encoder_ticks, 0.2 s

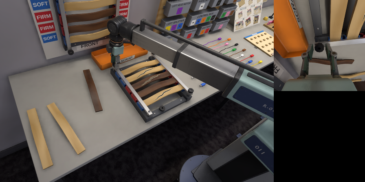R joints 69 86 189 189 0 -86 116, 356 -779 847, 0 0 -100, 8 100 0, 39. Torso joints 638. Base. Camera 726 -148 1517, -43 -47 -77, -84 53 14
2828,3031,189,189,2047,1066,3368,39,638,0,0,2048

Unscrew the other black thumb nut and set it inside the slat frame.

2828,3031,189,189,2047,1065,3703,39,638,0,0,2048
